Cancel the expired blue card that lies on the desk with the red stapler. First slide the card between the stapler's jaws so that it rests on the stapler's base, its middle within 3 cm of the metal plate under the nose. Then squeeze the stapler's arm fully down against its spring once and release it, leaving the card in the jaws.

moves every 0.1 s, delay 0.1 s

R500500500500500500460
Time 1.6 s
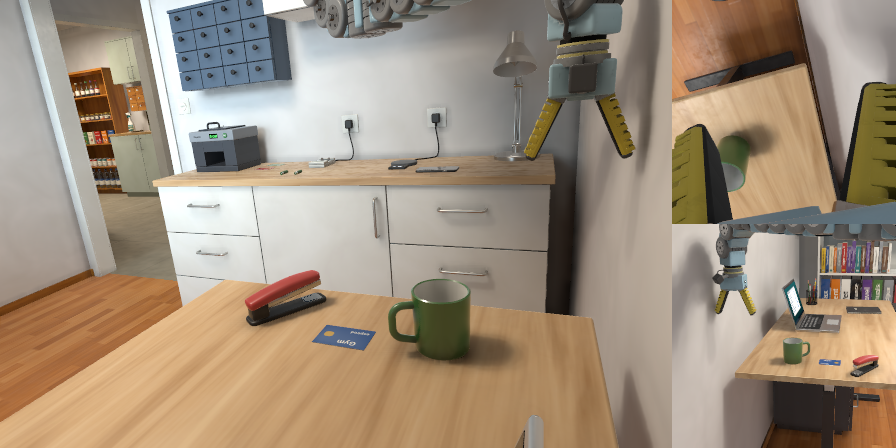C516 R587532413500600500591500459092e562455463

R497500498499500500460e504498503
R493501498499500500460e507495505
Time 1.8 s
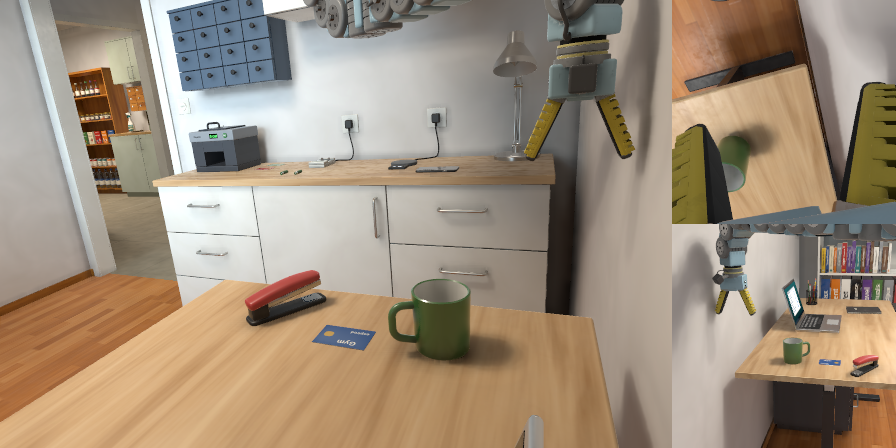C516 R587533413500600500591500459087e562455463

R492502500499500501460e507493505
R490503500499500501461e503493504
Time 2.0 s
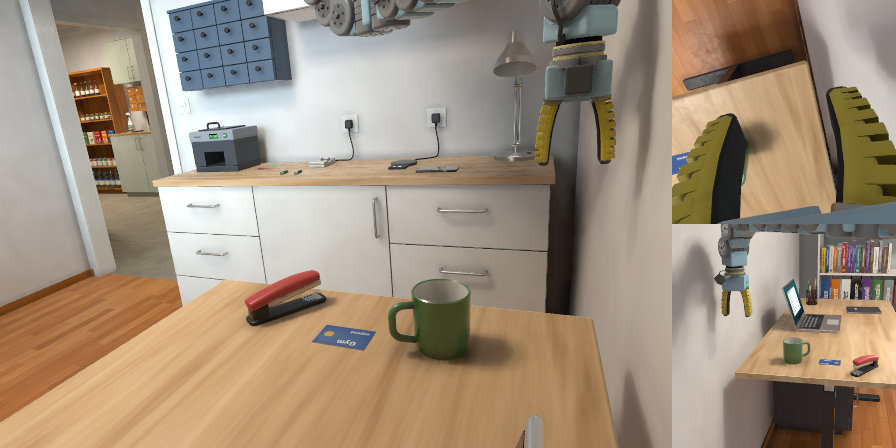C516 R585533412500600499591500459052e563454464

R491503500499500501500e503498504
R488504499498500501500e501504507
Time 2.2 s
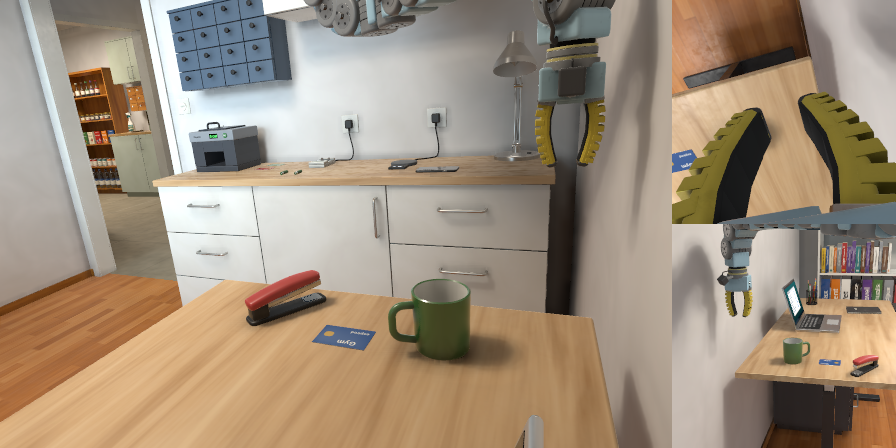C516 R583534412500600499591500459024e564452464

R479505496496500502500
R466509496495500503500
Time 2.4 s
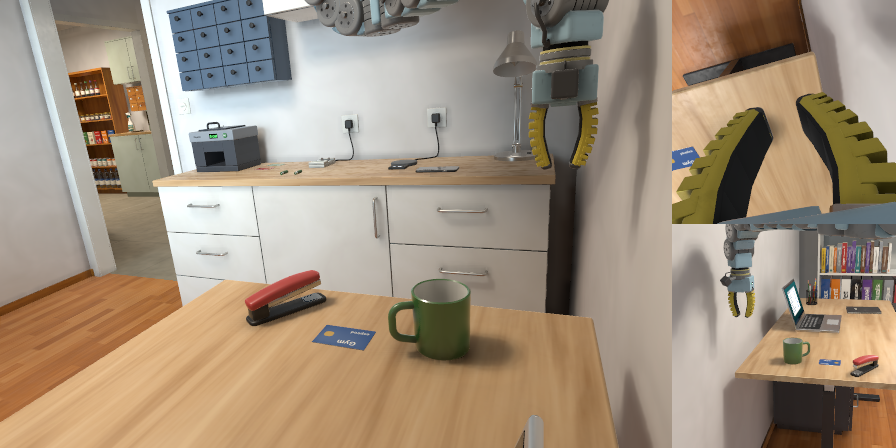C516 R580534412499600497591499459024e564453466

R459511496495500503500
R454513496494500503500e483497509
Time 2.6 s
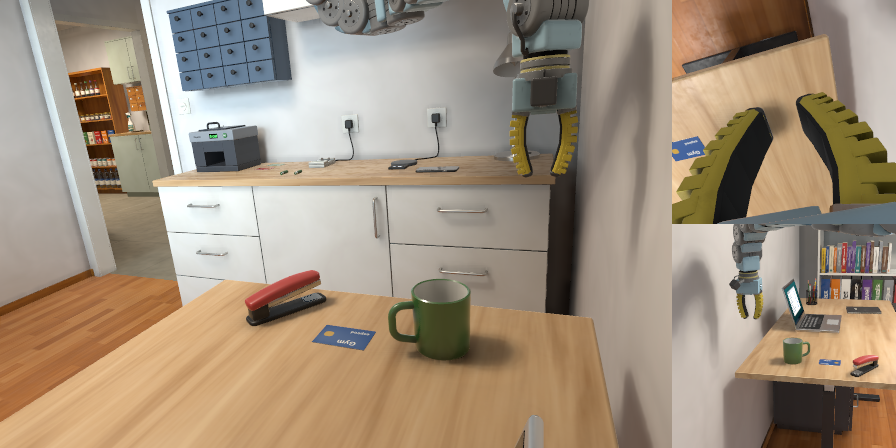C516 R569537411497600492591500459024e560451468

R450515495492500504500e482508512
R448517495492500504500e480511513
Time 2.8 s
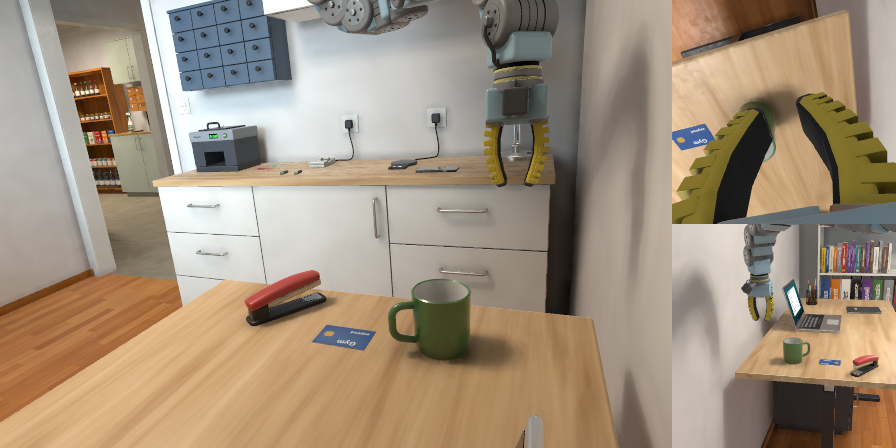C516 R562540410495599488591499459024e558451468

R447516494491500504500e478513512
R446517493490500505500e477513510
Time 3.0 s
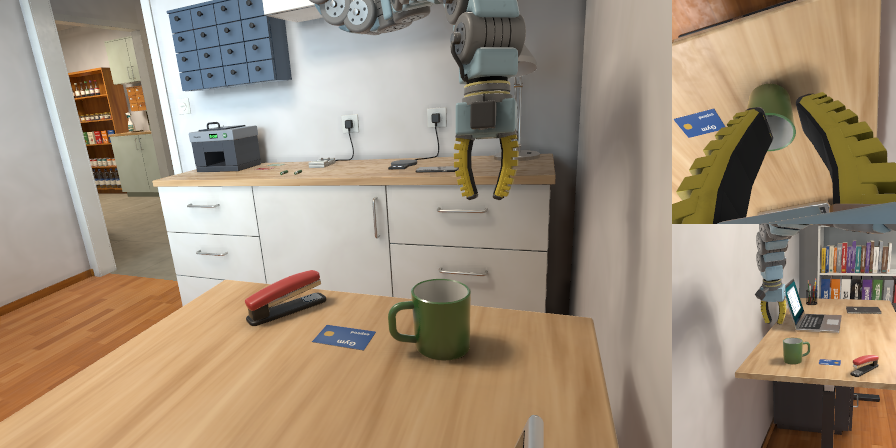C516 R550543409493598482591499459024e553453471

R448518494491500505500e477513508
R448518494492500504500e474513504
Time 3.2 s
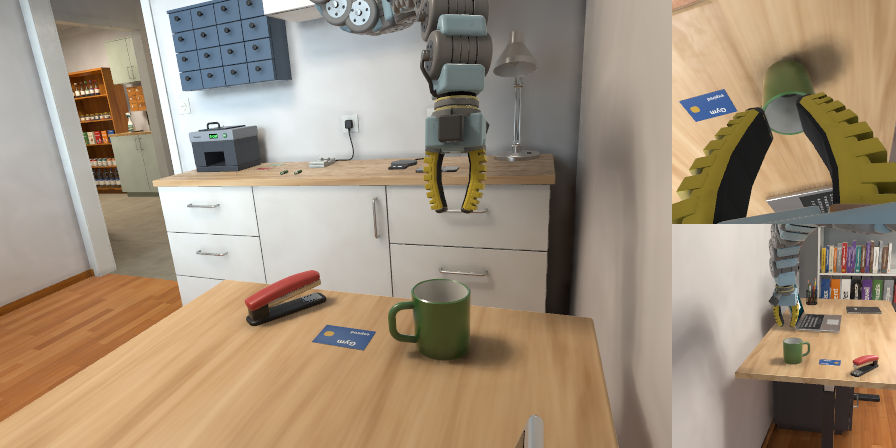C516 R536548407489596475591500459024e545457473

R447519495493500503500e467507498
R447520494e461505488
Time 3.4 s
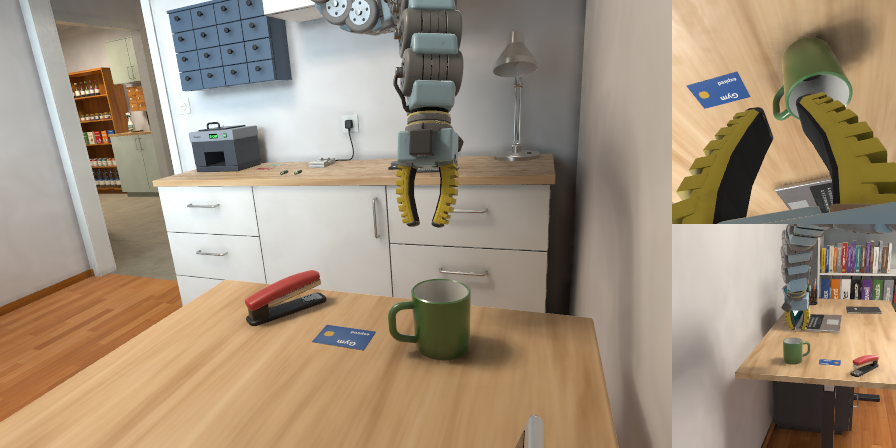C516 R524553407487594470591500459024e538459473

R450520494e461508485
R450521494e460510484
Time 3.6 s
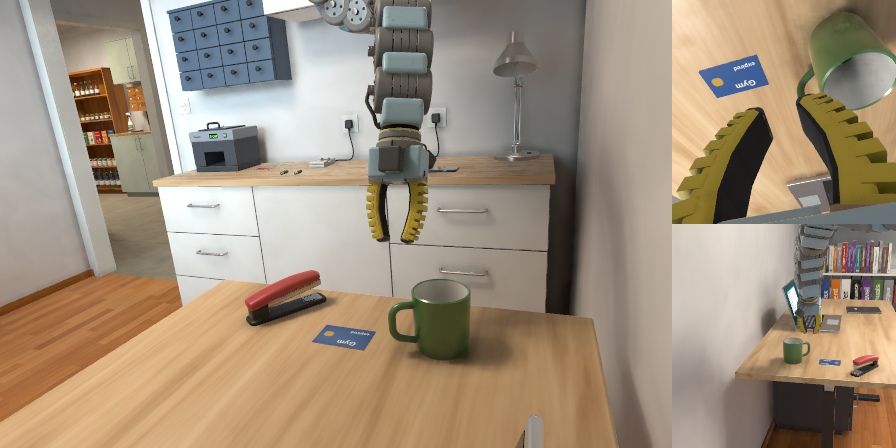C516 R516556406486594469591500459024e534460471

R453522495
R463519497
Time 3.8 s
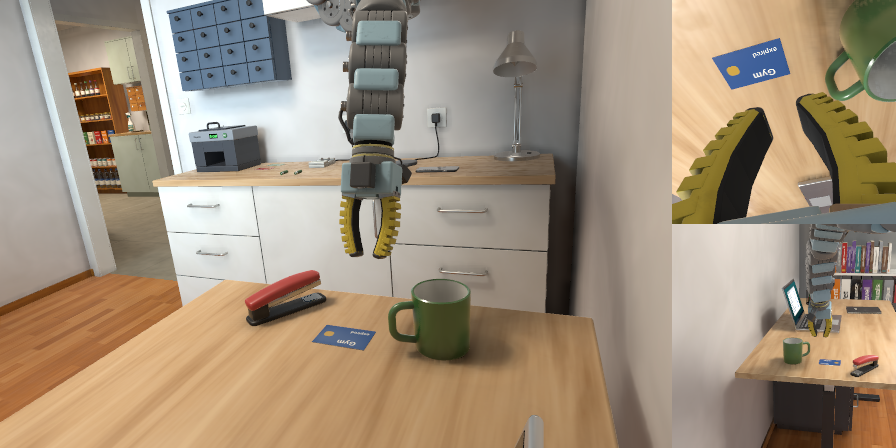C516 R503562404486594469591500459024e522463466

R476514499
R488507498
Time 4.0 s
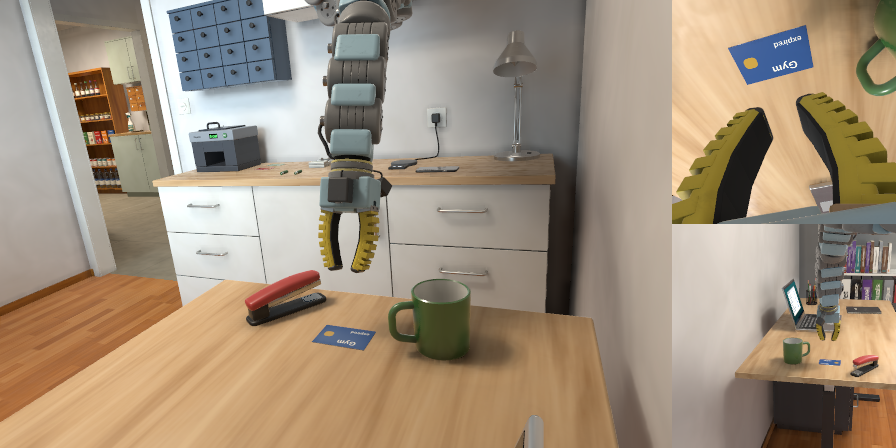C516 R498565404486594469591500459024e519464465

hold
hold
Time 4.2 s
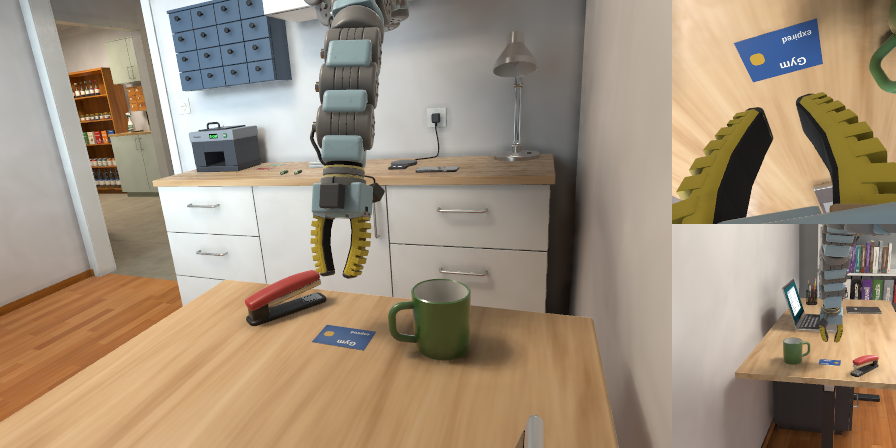C516 R496566404486594469591500459024e516465464

hold
R499501500
R500507500e500507500
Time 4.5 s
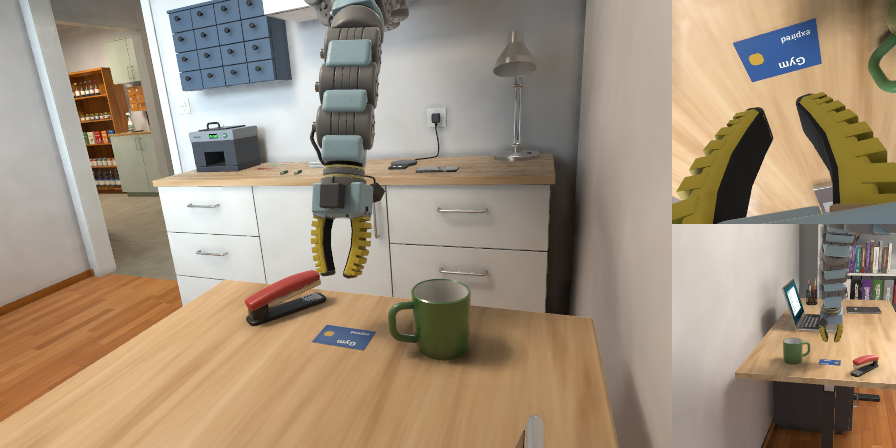C516 R496566404486594469591500459024e516465464

R500515500e500515500
R500520501e500520500
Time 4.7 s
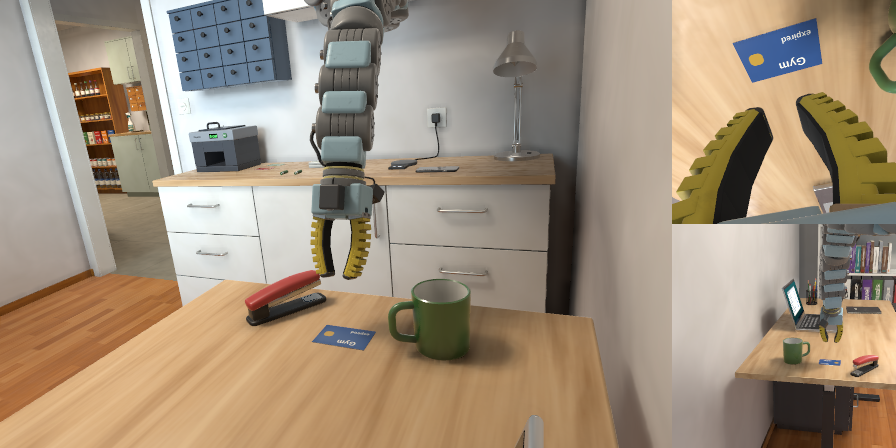C516 R496568404486594469591500459024e516469464

R499519500e500519501
R500515500e500516501
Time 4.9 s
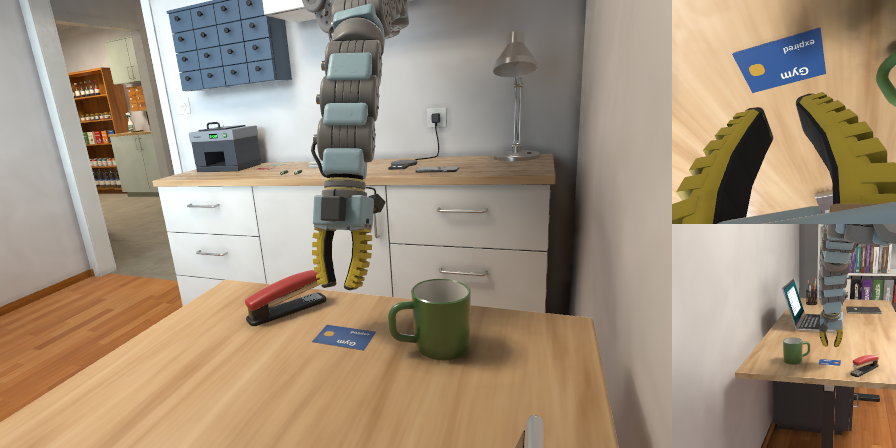C516 R496573404486594469591500459024e516473464

R500508500
hold
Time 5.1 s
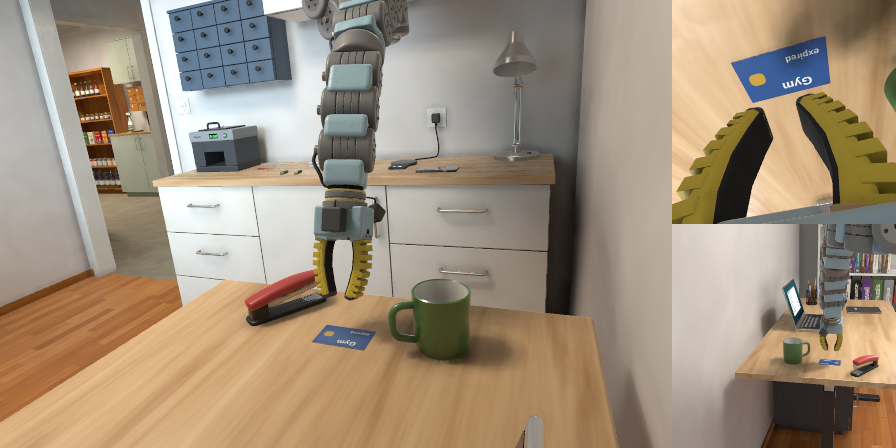C516 R496576404486594469591500459024e516475464

hold
hold
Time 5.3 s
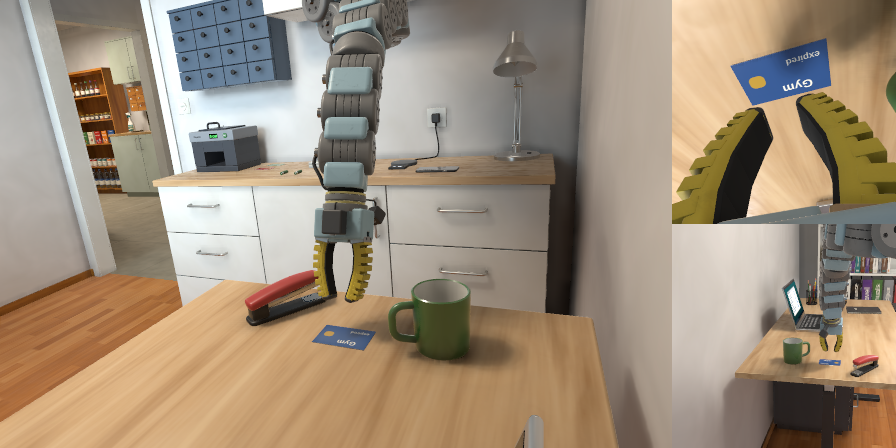C516 R496576404486594469591500459024e516475464

hold
R498506494
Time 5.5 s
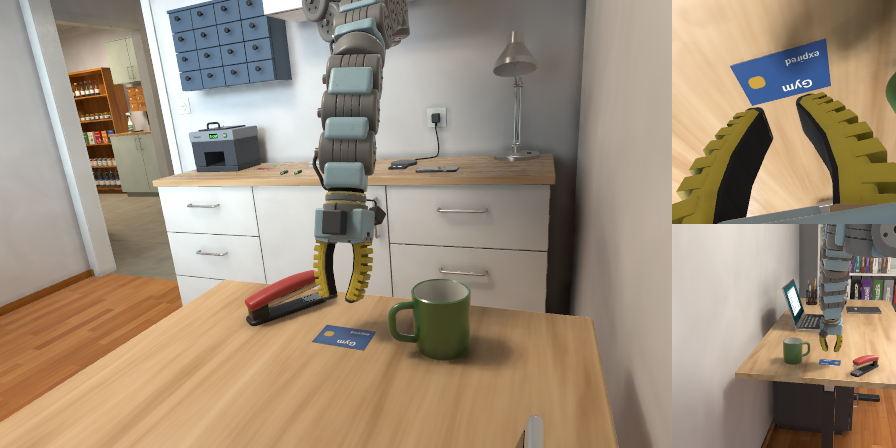C516 R496576404486594469591500459024e516475464

R496513488
R493519484500499501500
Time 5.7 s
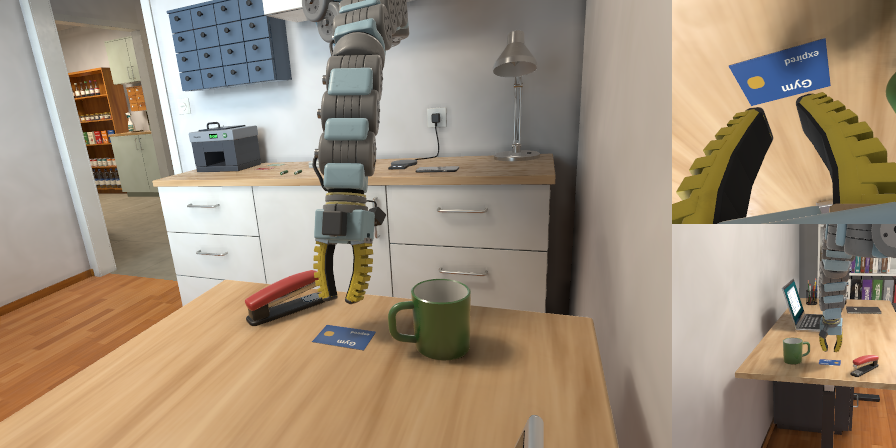C516 R496578402486594469591500459024e515479462

R494523484
R496522489
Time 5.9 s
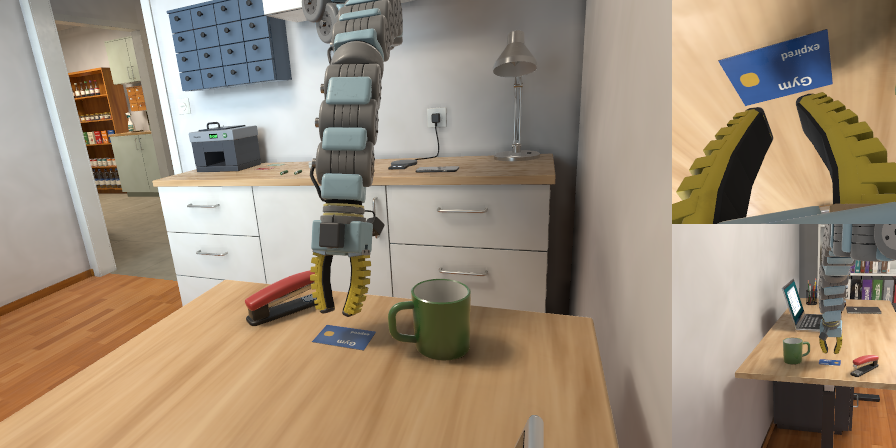C516 R495581399486594469591501459024e514482460

R498517494
R500513496
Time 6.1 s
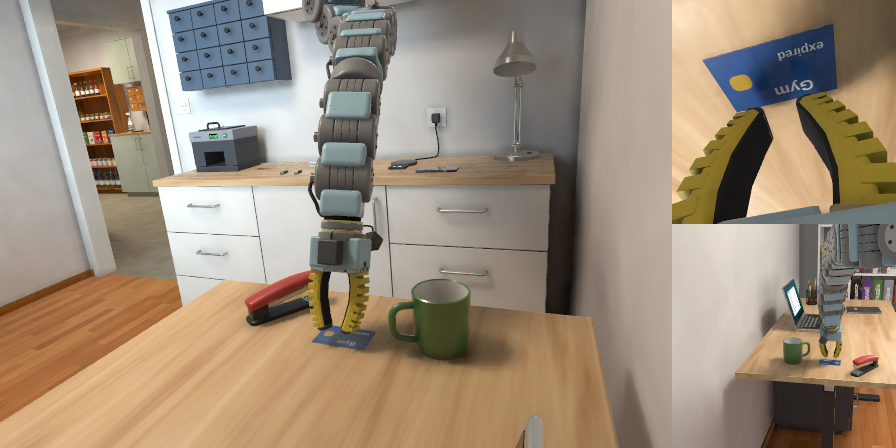C516 R493587397486594470591501460024e513491459

R500511499
R503508507
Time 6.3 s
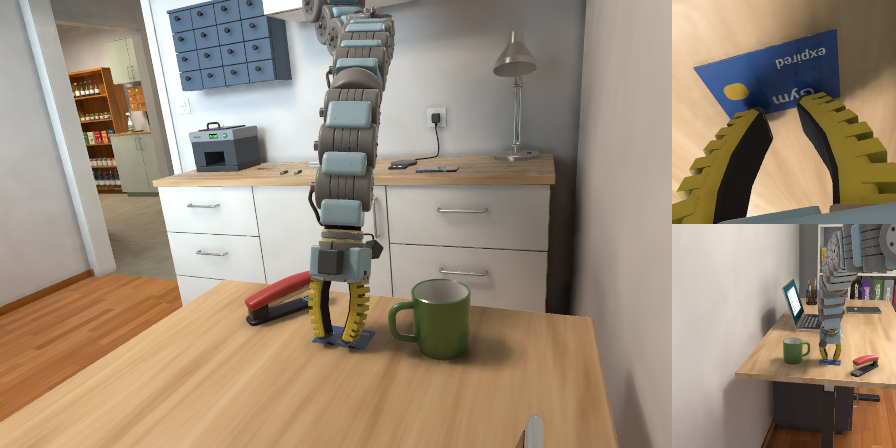C516 R493589395486594469591501460024e513494460

R506504515
R511504526
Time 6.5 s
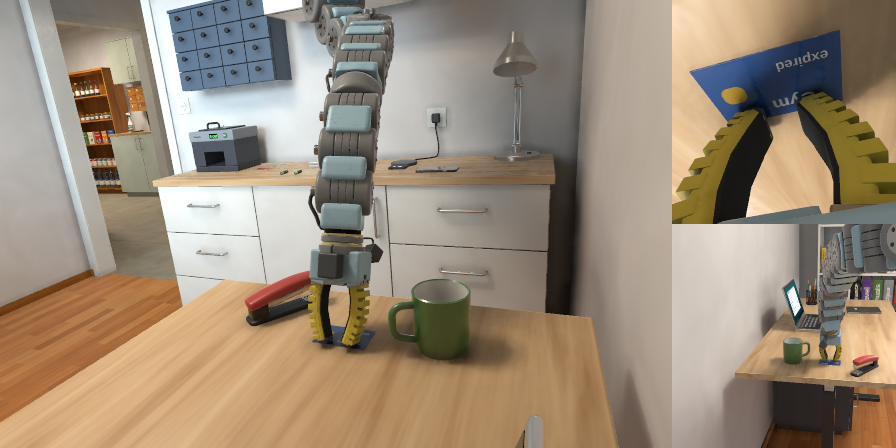C516 R494589397486594468592500460023e514491460

R514504533
R516504537
